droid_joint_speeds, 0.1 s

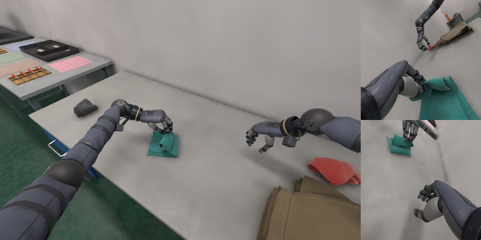R joints 83 72 -94 106 90 -43 -8, 521 -296 903, 0 0 -100, 77 64 0, 29, tips 15 25 124, 21 68 125, 4 69 125, -13 69 122, -28 71 109. L joints 54 16 -36 48 105 -82 -84, 617 58 881, -4 -51 -86, 5 86 -51, 6, tips 14 -34 125, 20 -54 127, 4 -54 126, -13 -48 122, -28 -49 109. Torso joints 670. Base. Head 0 42. Camera 134 0 1388, 74 0 -67, 0 -100 0

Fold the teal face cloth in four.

[0.00, 0.00, 0.00, 0.00, 0.00, 0.00, 0.00, 0.70, 0.000, 0.000, 0.000, 0.000, 0.000, 0.000, 0.000, 0.000, 0.000, 0.000, 0.000, 0.000, 0.000, 0.000, 0.000, -0.04, -0.06, 0.16, -0.42, 0.17, -0.15, -0.44, 1.00, 0.000, 0.000, 0.000, 0.000, 0.000, 0.000, 0.000, 0.000, 0.000, 0.000, 0.000, 0.000, 0.000, 0.000, 0.000, 0.000, 0.000, 0.000, 0.00, 0.00, 0.00]
